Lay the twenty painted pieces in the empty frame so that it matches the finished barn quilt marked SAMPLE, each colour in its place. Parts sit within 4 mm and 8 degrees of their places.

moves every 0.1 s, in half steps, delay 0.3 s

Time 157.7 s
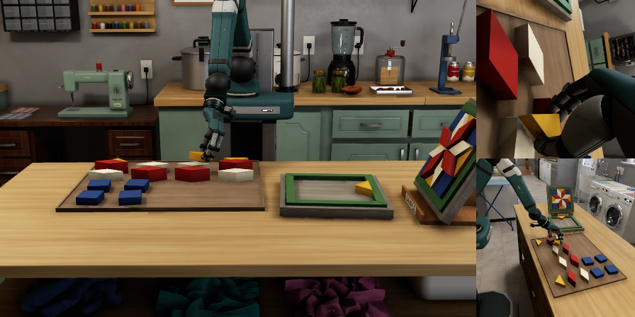C516 R480608642456588481541501409031t516524624i524569625m506571625e495487725

R624500428500476500500
R622500427498478499500
R622500427498480499500
R622502429498480499500
R621502431498482499500
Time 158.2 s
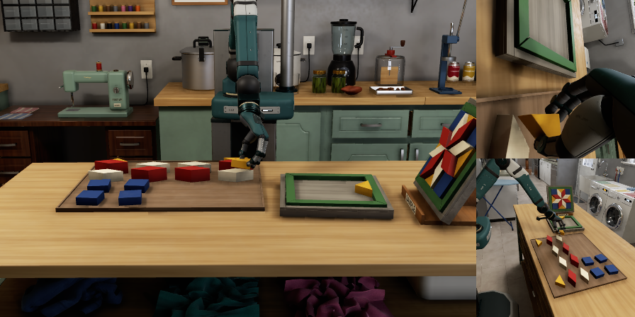C516 R508608625461588472559501419031t516524624i524569625m506571625e504492718

R616502434498484499500
R600506443498486499500
R578510456498490499500
R550514474498494499500
R526514488
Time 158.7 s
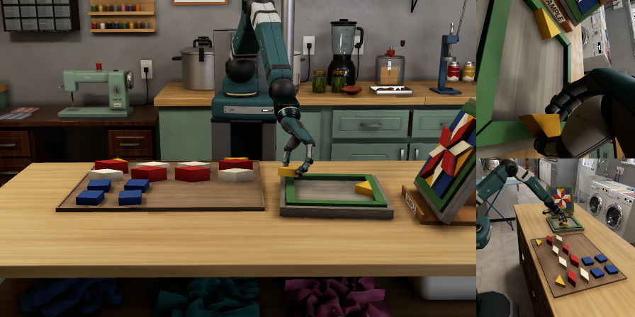C516 R539609606467588466572501431031t516524624i524569625m506571625e516503708

hold
R504502499500500500500
hold
hold
R500504500
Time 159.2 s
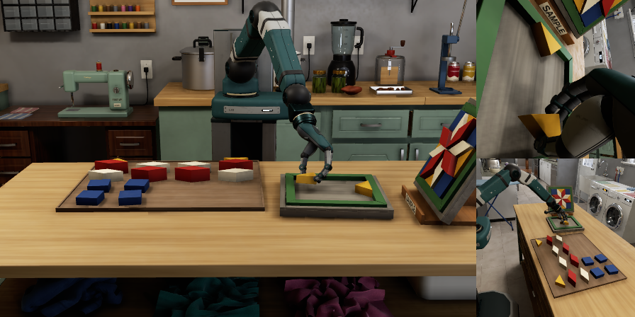C516 R548612601468588465575500434031t516524624i524569625m506571625e521510704

R500510500
R502518501
R502522501
R500518500
R500512500
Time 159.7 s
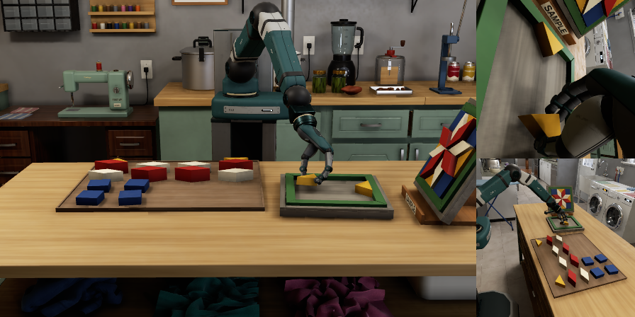C516 R548613601468588465575500434031t516524624i524569625m506571625e521511703

R500506500500500500500
hold
hold
Rt500503500i500499500
Rt500501500m500499500
